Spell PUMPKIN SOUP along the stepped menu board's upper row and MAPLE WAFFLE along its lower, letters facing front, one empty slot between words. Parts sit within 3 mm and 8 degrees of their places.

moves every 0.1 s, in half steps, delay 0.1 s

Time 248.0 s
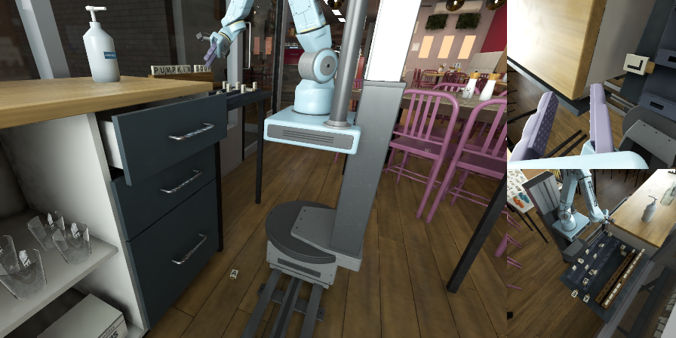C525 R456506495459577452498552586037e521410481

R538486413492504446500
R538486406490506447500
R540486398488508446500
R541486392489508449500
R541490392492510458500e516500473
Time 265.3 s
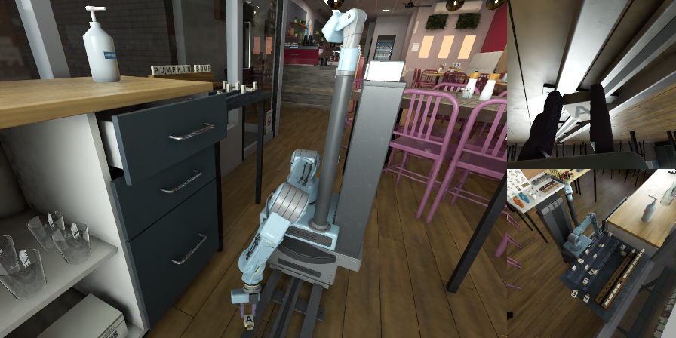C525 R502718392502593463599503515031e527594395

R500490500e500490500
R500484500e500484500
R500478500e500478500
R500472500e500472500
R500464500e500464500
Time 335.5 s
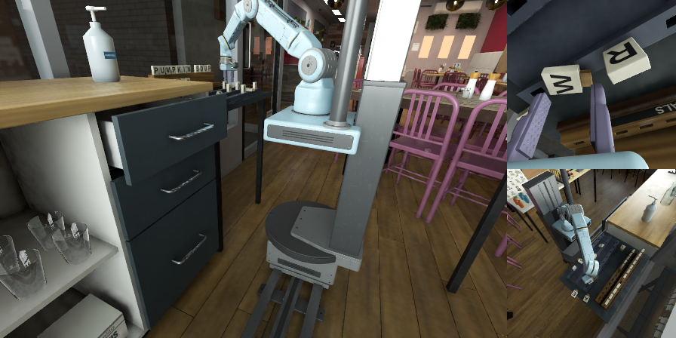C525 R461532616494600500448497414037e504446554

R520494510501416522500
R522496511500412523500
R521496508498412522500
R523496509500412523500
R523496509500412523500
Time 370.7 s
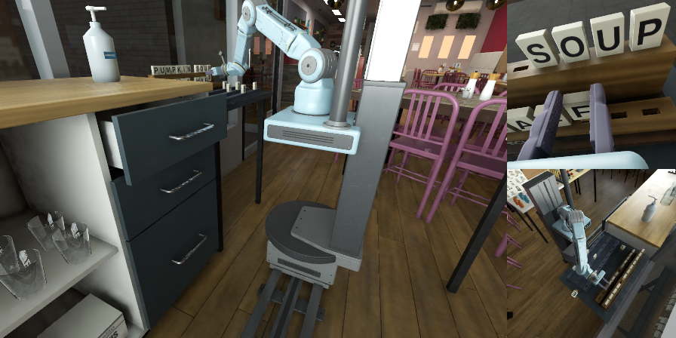C525 R435521632411519541542498591031e500453557

R500508500
R500508500
R500502500500500500510
R500500500500500500506
hold
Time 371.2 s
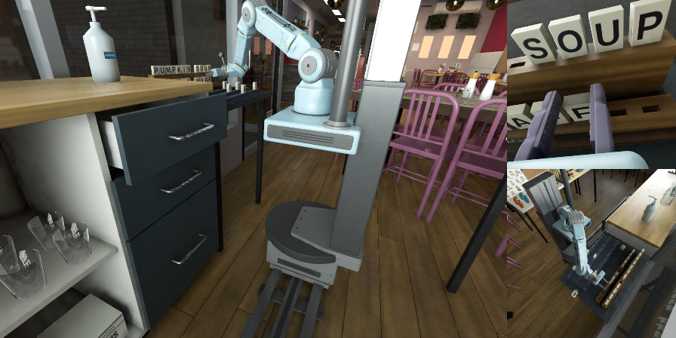C525 R435523632411519541541498591041e499454557

hold
hold
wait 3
R501496498
R504490498498502499500
R510486499498506496500
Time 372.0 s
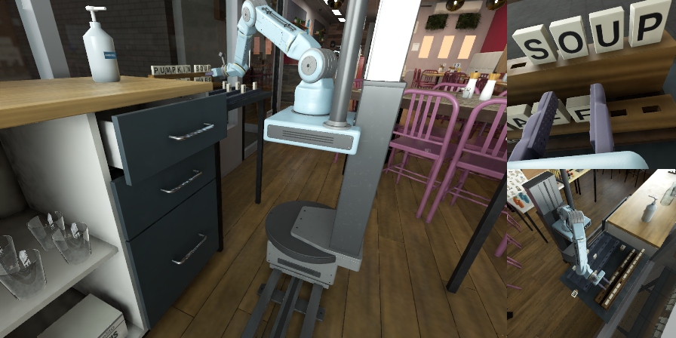C525 R435522632411520541542498591037e500453556

R519488504493510491500
R533500515484524484500
R548512524475540476500
R559520526469550474500
R564522529466554475500e487478467
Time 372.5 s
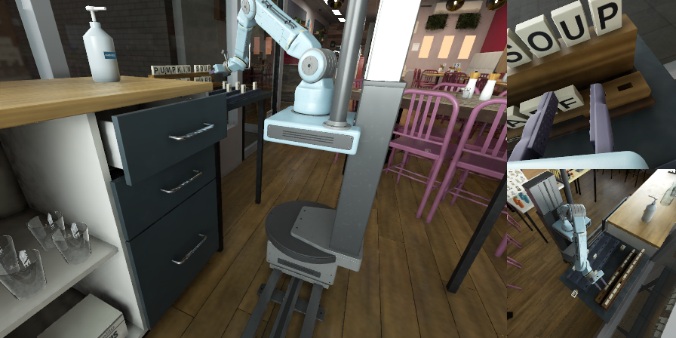C525 R445523636430542558565504576037e498446549

R562520528467550478500
R557516522468544483500
R553516520470542487500
R545514518474536489500
R540512515476530490500
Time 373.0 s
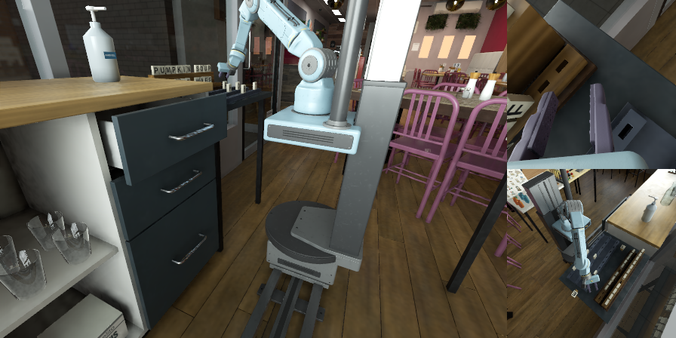C525 R460528642464568564591509541037e506441552

R540508515476528493500
R538508514475528495500
R545514515471532494500
R557518518461538495500
R565520520451540496500
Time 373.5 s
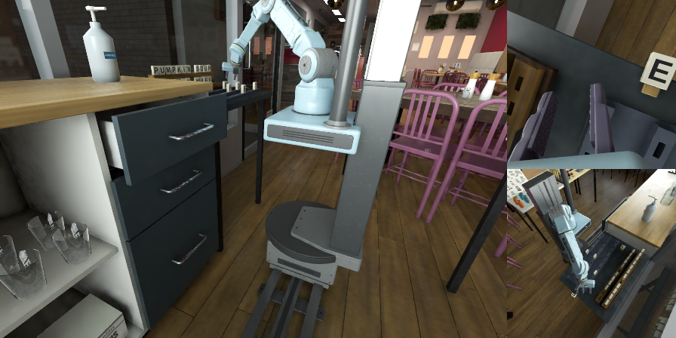C525 R473531647486586550599511509037e523445566

R566520519448540497500
R562518516447536499500
R556516515449530500500
R551514512453524500500
R542512509460518501500
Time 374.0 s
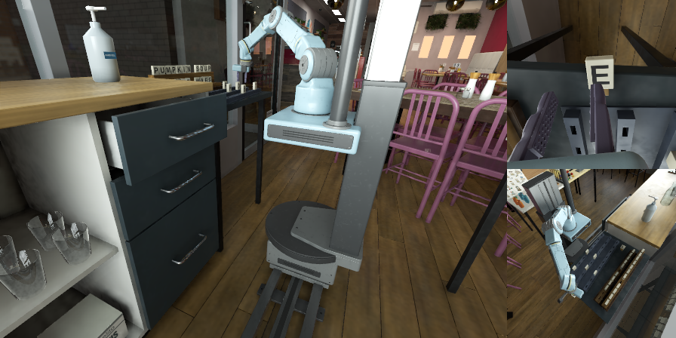C525 R489535652496600507596505474037e531462580

R533510508468514499500
R520512505479508499500
R507516500491504499500
R503512499
R500512500
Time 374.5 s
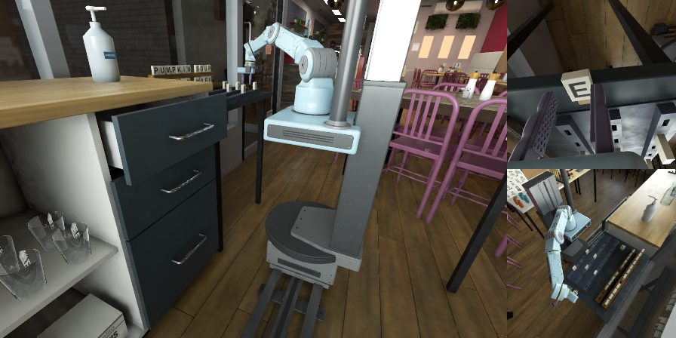C525 R494539653496600491594501467037e530474584

R500508500
hold
hold
hold
R500514500
R500526500
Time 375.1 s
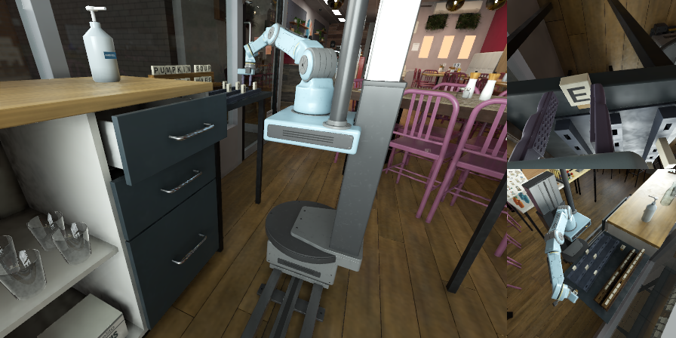C525 R494540653496600491594501467037e530475585

R497524501
R497514501
hold
R500504500500500500487
R499502502
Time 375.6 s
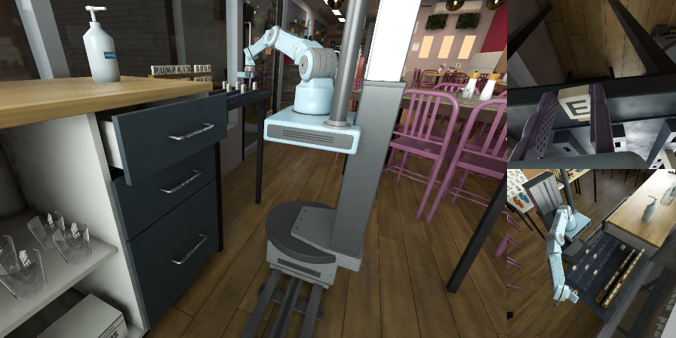C525 R494545653496600491594501467037e530477585

hold
hold
hold
hold
R500500500500500500490
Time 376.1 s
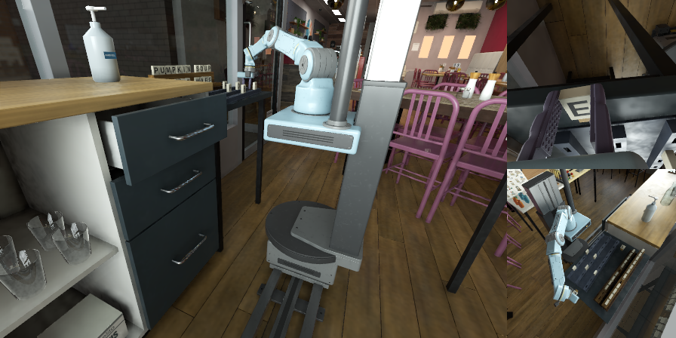C525 R493545653496600491594501467031e530477585

hold
hold
R500494500
R498486499
R494478499503496502500
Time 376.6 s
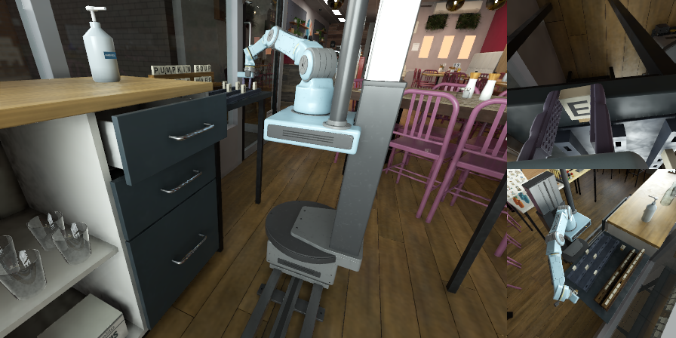C525 R493543653496600491594501467031e530476585

R488474500511492504500
R477476503524482510500e533446492
R466478503536474514500e552440491
R454478503543468519500e556444489
R448476501549466520500e546446486
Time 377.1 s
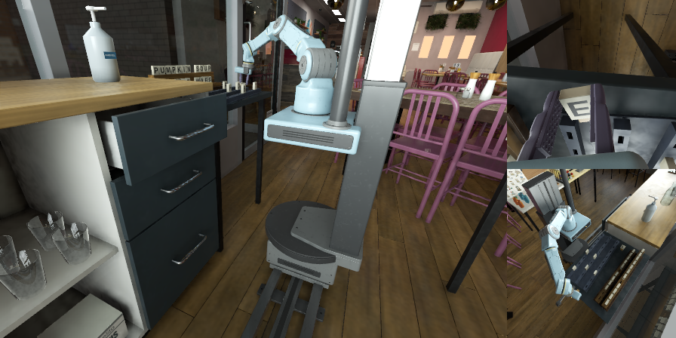C525 R486537653485598515598516488031e539463582

R446474500550464521500
R447474499549464523500
R446474500549464523500
R451476501546466521500
R456478499541470517500
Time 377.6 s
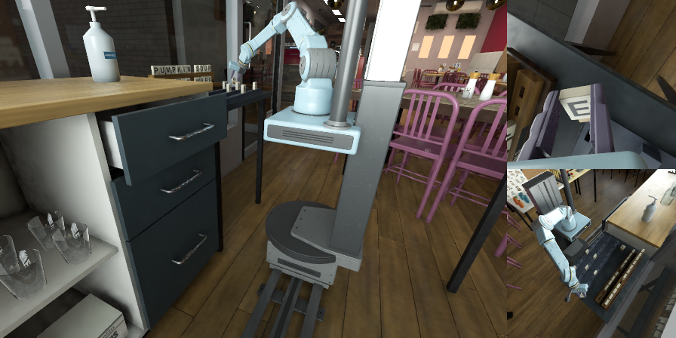C525 R470529653454575548588531535031e544453578

R460480497537474515500
R460482497536476514500
R460480497536474514500
R463478496535474516500
R463476496536474517500
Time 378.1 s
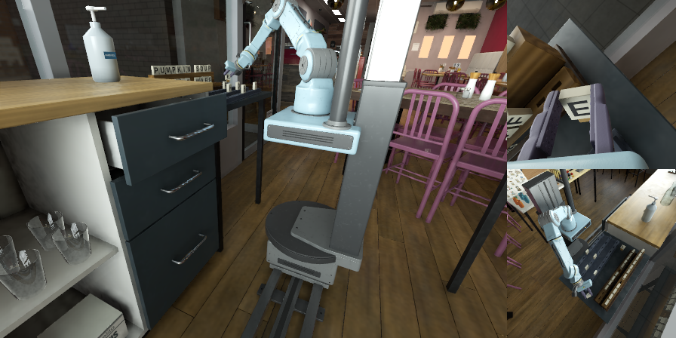C525 R460524652435552555574527562031e531447571

R454474496543470519500
R442468491552462522500
R443468489554462523500e500546531
R454476491544468520500
R467494497530478513500
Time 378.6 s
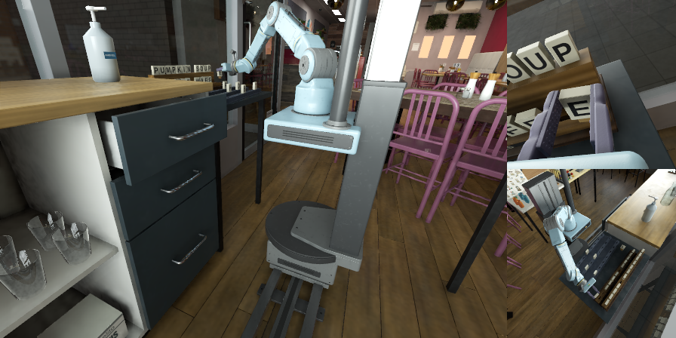C525 R447517650412515546547504588031e528456576

R477516500515488507500
R486526503
R493520503
R497512501
R500506500
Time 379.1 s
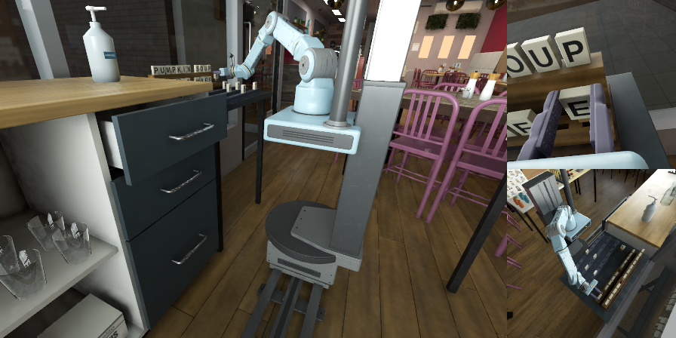C525 R443521650410509542542499591031e526463579

hold
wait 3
R500504500503500499500
R500506500
R500510500
R502510501
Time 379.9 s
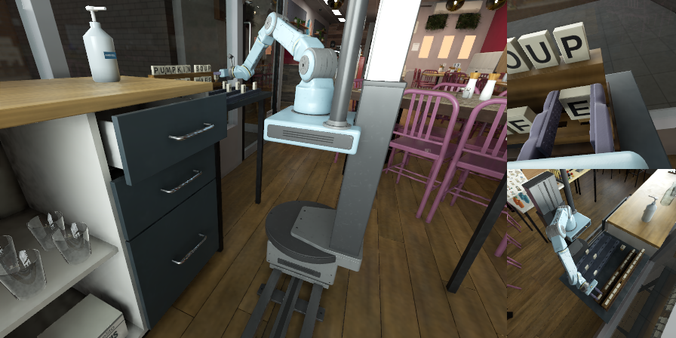C525 R443522650410509542542498591031e526464579

R500512500
R500512500
R500512500
R500510500
R500506500
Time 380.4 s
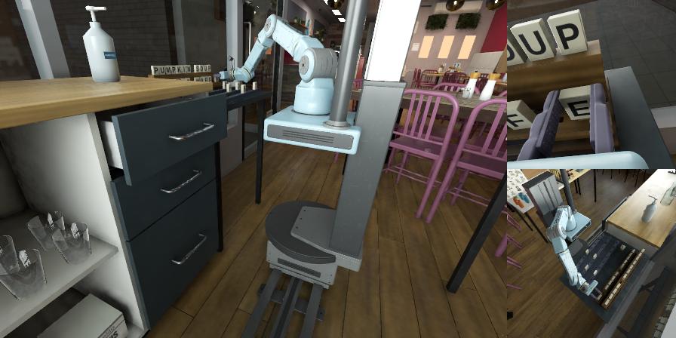C525 R443526650410509542542498591031e525466580

R500504500500500500510
R500502500500500500506
hold
hold
hold
hold
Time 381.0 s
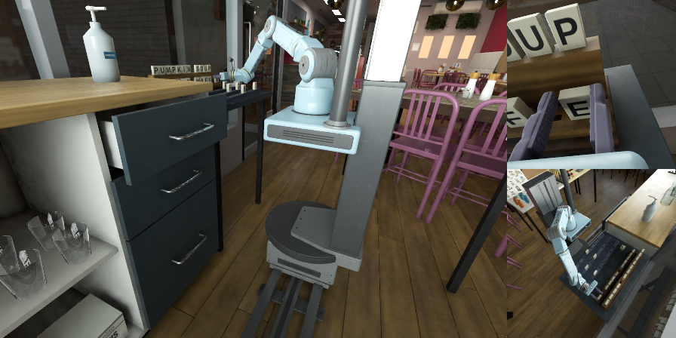C525 R443526650410509542542498591037e525467580

R502494501
R503484499
R509464496
R513444489499498497500
R510438476502494492500
R499442455505486484500e510432464
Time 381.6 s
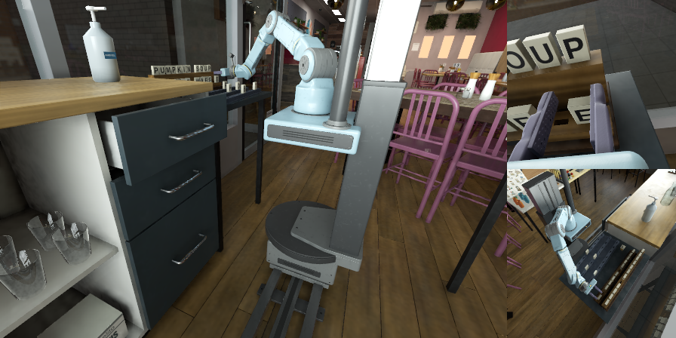C525 R445517648409511541541497591037e527456576

R481464426509476473500e496434456
R468482402513468463500e478436447
R458498386512462456500
R459506382513460454500
R458508379514460453500
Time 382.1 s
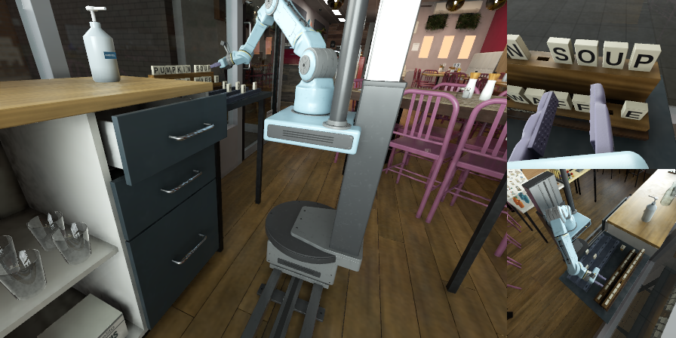C525 R438511624409537518511479597037e521440561

R457510381514460453500
R457514381514458453500
R459518382514460453500
R461518383514460453500
R462518384513460454500
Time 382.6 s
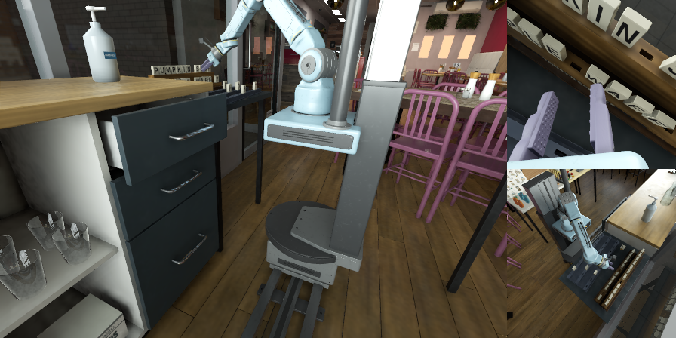C525 R427514591431572494463472588037e505432540

R463522382514460453500
R464524385516460454500
R463524387513460454500
R463526387514460453500
R465528388514462453500
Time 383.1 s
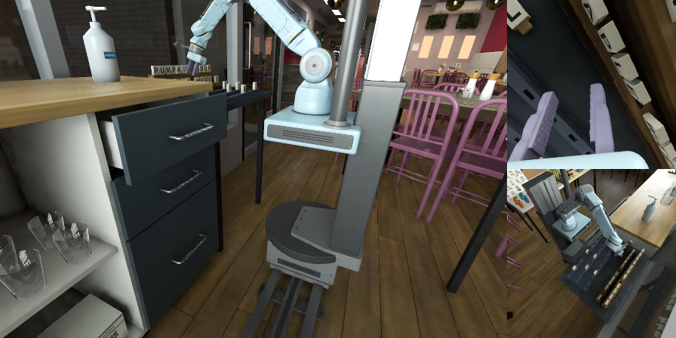C525 R417520560474596487423488563037e487437519

R466528393514464457500
R473522416512470465500
R481518438508478475500
R492518467504488486500
R497518486501494494500
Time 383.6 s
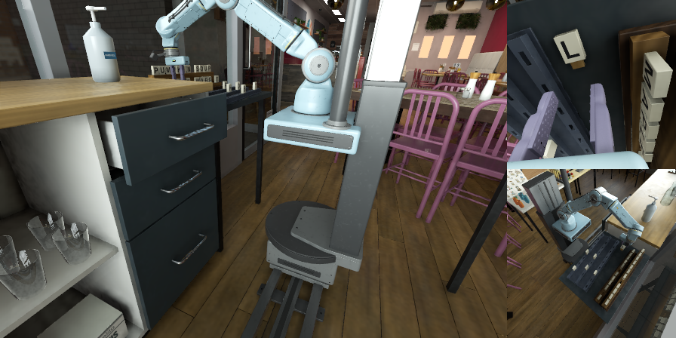C525 R410526537509599495408510539037e475448506

R499514497
R500510500
hold
hold
hold
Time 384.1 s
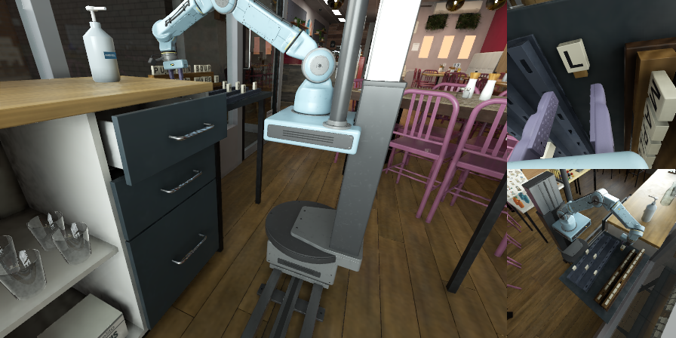C525 R410529536511599496408512537037e474450506

R509506493503496511500
R515516490507492520500
R512538491507494516500e507486469
R504566498e485520479
R498564499
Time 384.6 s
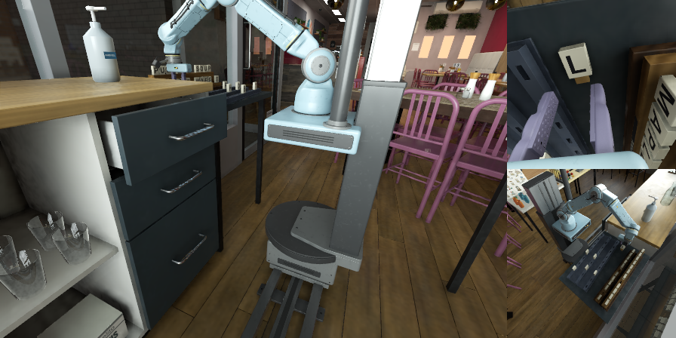C525 R412536535500600499406501534037e475447501

R501542503
R500522500
R500508500500500500487
hold
R503500499
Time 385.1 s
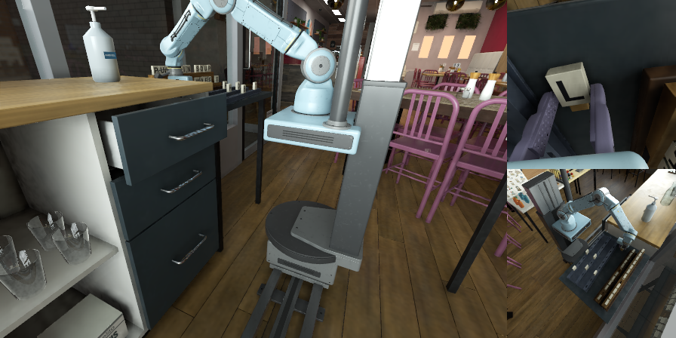C525 R412544535501600499406501534032e473450501

hold
hold
hold
R500492500500500500490
R502484501500502500500
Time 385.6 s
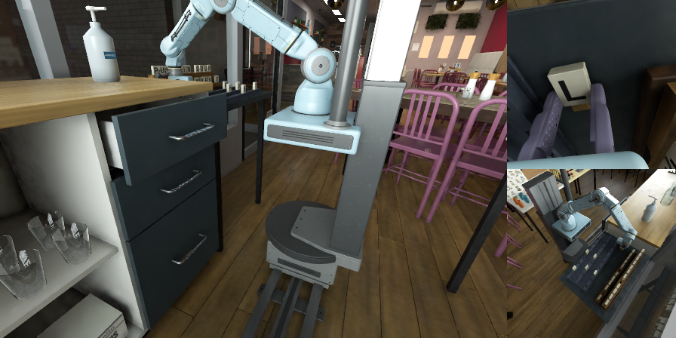C525 R412543535501600499406501534031e473450501

R519470504500514500500
R540462510500528500500
R571468517500550500500
R593484523500566500500
R578498518501554498500
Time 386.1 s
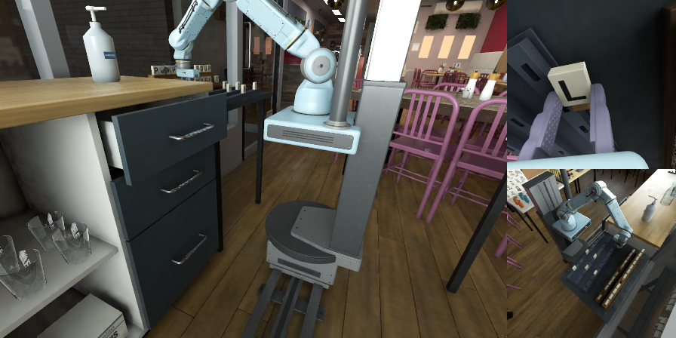C525 R427536538500600500424500565031e481439498

R547506512499534497500
R519510504499516497500
R505510503
R500508500
R500506500500500500510
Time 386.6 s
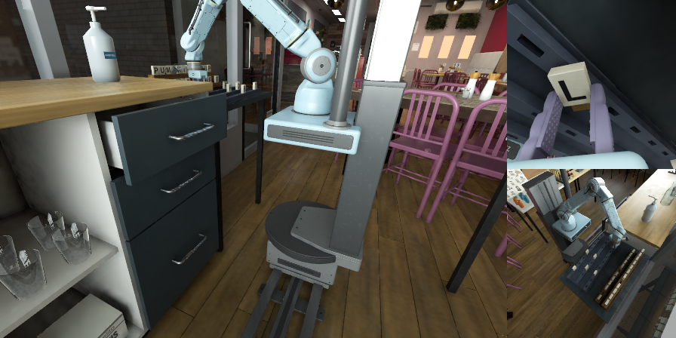C525 R433538540501600500436501577031e482437497

R500502500499500502506
hold
hold
hold
hold
R500494500
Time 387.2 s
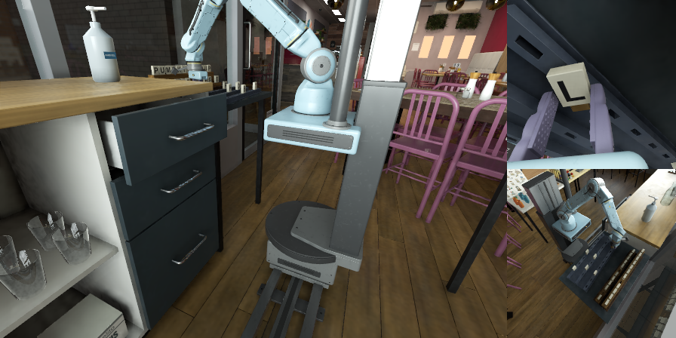C525 R433538540501600499436501577037e482437498

R498488499
R497478498504500498500
R491474495506500494500
R480482486512500488500
R470496480517500480500
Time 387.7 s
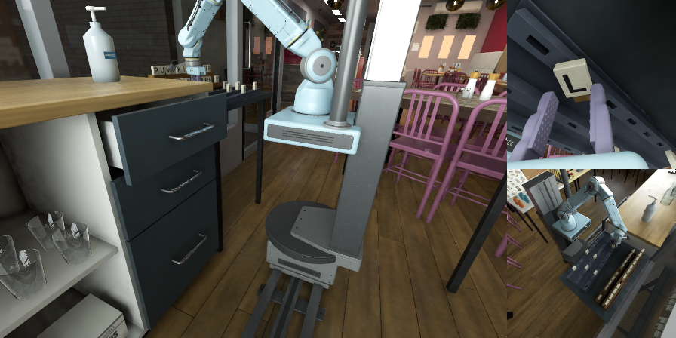C525 R431533538505600504436500577037e482437494

R471502478516500481500
R483504485512500488500
R494502494
R497502498503500499500
hold
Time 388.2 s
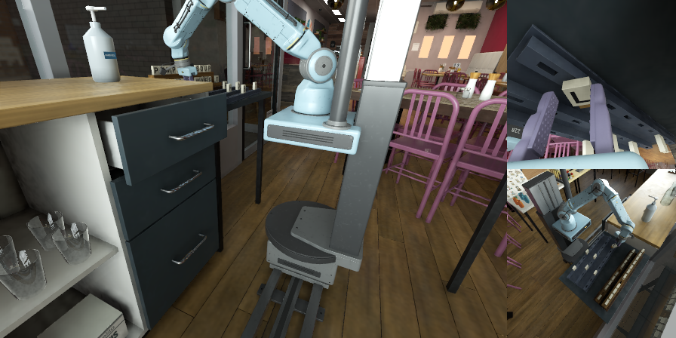C525 R427534535515598513436499577037e477443487

hold
R501514498498500499500
R501526498499500497500
R501526498
R501514498
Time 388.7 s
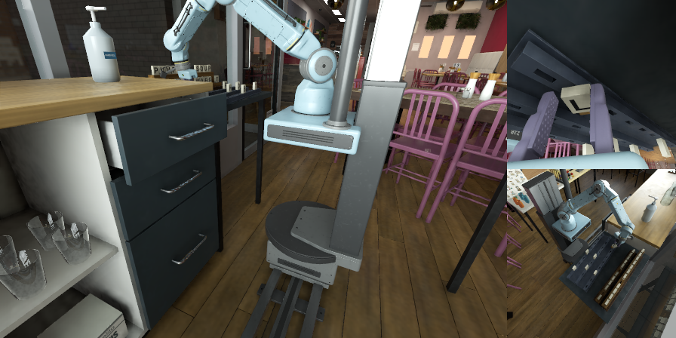C525 R427538535516598513436500577037e475446487

R503506499
R501504498500500500487
hold
R501500498
hold
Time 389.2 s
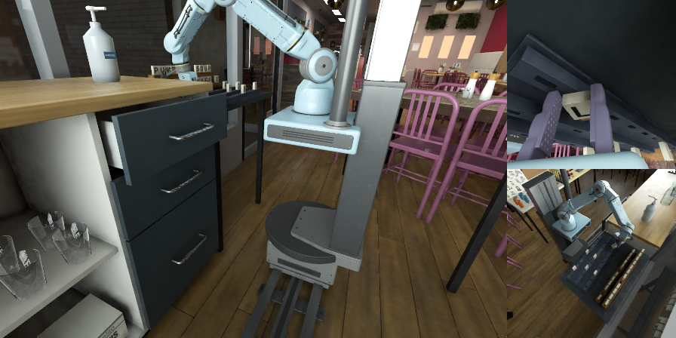C525 R427539534516598513436500577031e475446487

hold
hold
R500500500500500500490
hold
hold
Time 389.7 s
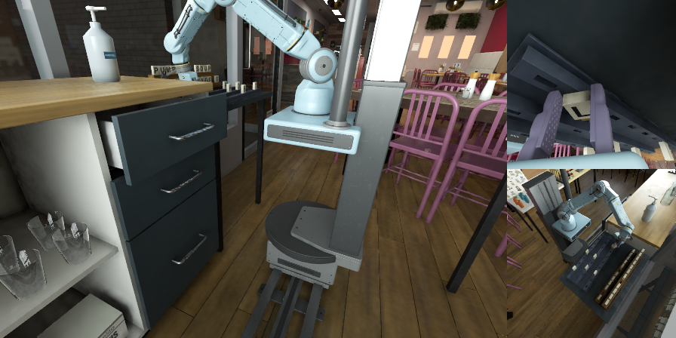C525 R427539534516598513436500577031e475446487

R500494500
R499484502
R500470504499502502500
R501462514499504506500
R504466540498510520500
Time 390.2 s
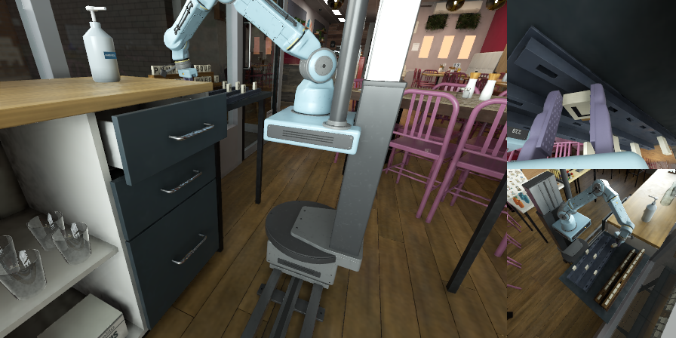C525 R427533536514598512437499577031e478442488

R508474568496516530500
R512478593494522541500
R511478609494528550500
R513476618493528554500
R512476617494528552500
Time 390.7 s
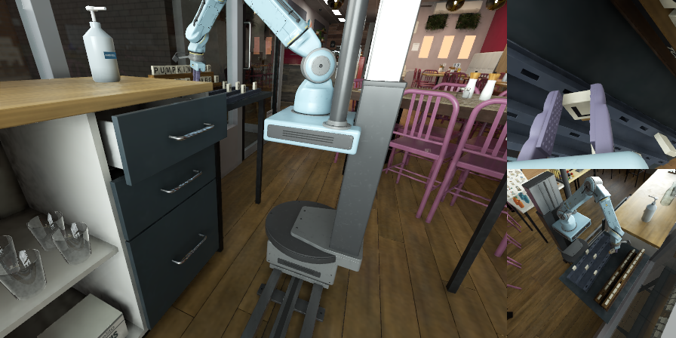C525 R430527561477597508459482590031e489432507

R512478608495526548500
R510480599494524545500
R511478598492522544500
R510478597493522543500
R511476598495522544500
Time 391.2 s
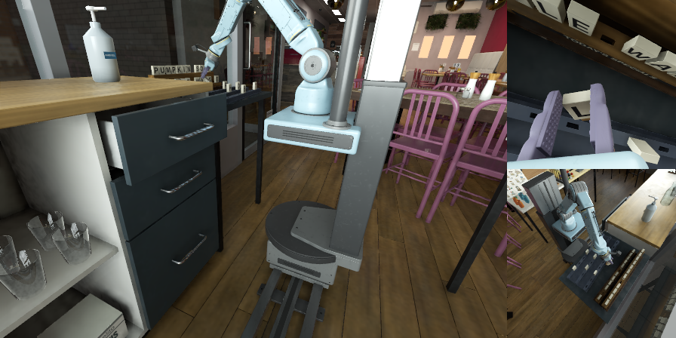C525 R433520592438577514494477597031e504429533

R512476600494524545500
R513474606495524548500
R514474613494526550500
R515472619494528552500
R515472619494528552500
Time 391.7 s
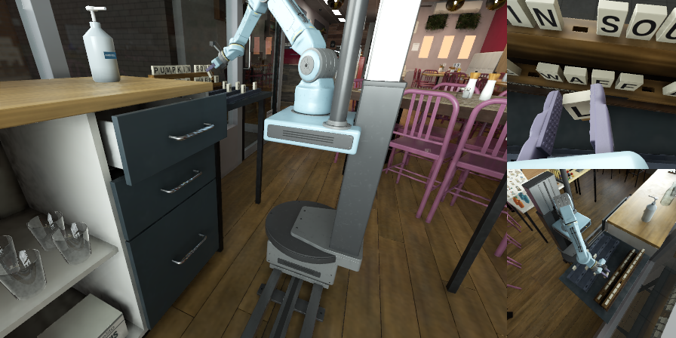C525 R437514619417548528524486596031e517436555

R517474615494526552500
R510490588494520541500
R504510559498512527500
R498528531501506514500
R493544515
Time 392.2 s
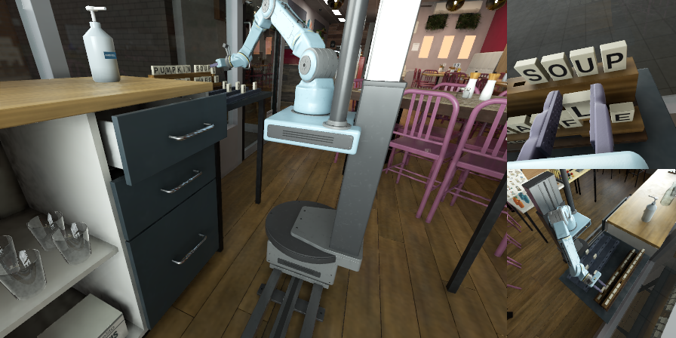C525 R440513640411521541542500591031e521449568

R491542504
R493528500
R498512499
hold
hold
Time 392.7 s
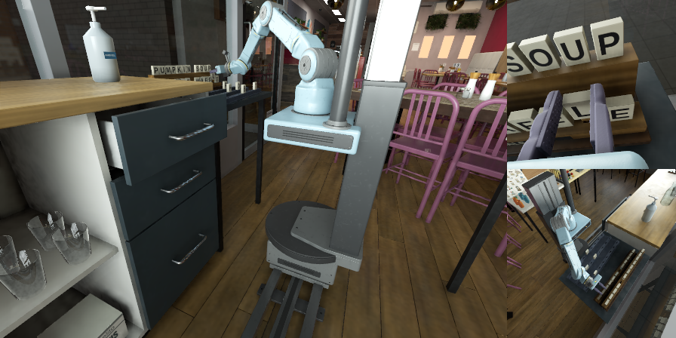C525 R439520641411521541542500591031e519454571

hold
R499502502499502502500
R499504502
R500508500
R500510500
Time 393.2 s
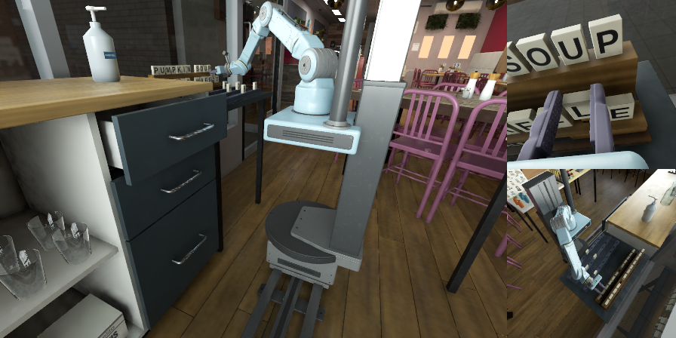C525 R439521641411520542542500591031e519455571

R500510500
R500508500
R500508500
R500506500500500500510
R500502500500500500506
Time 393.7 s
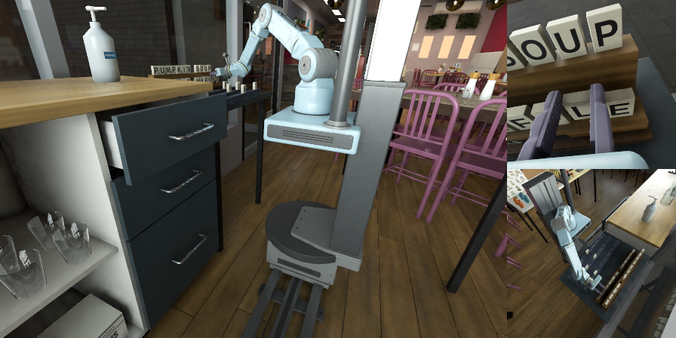C525 R439523641411520542542500591031e518456572

hold
hold
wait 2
R503494499
R505488496
R505480487
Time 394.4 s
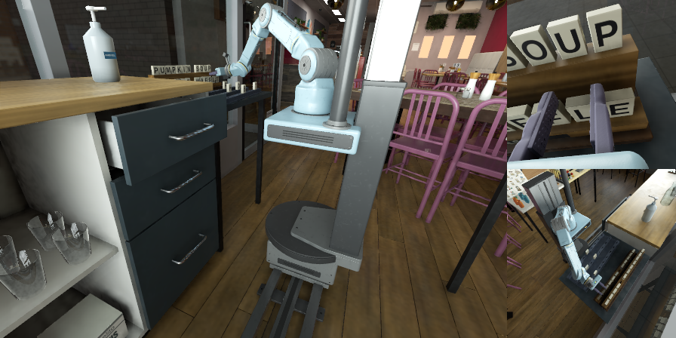C525 R439522641411520542542500591037e519455571

R507470474502500501535
R506456443502500504500e515448472
R506450415503500507500
R508440393503498507500
R507436383502498508500
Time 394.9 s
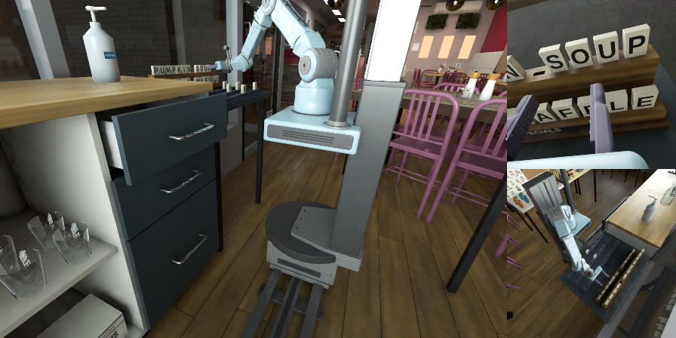C525 R441510623411516542542500591072e522440561

R508438390504500509500
R505452410503500507500
R503468441
R501482468
R499496490502500501500
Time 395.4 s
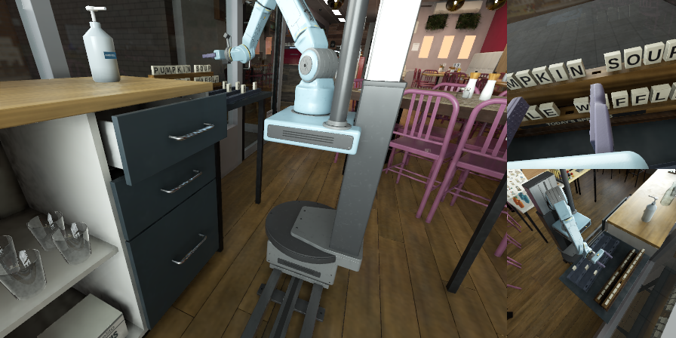C525 R443498603410511542542500591072e524427548

R499500497
R500500500
hold
hold
hold
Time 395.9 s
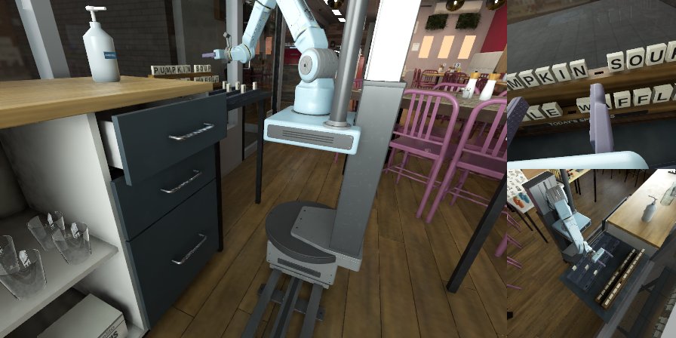C525 R443498602410510542542500591072e524427548

hold
hold
hold
hold
hold
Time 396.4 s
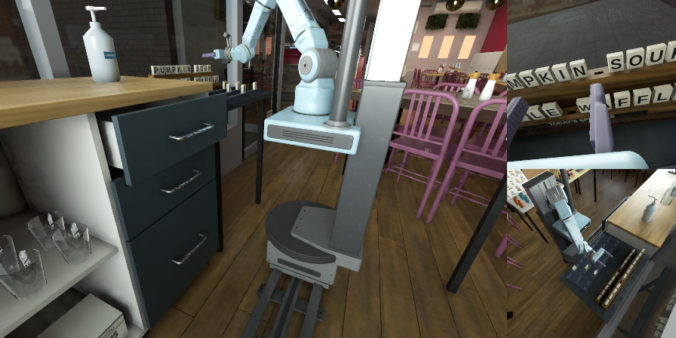C525 R443498602410510542542500591072e524427548

done
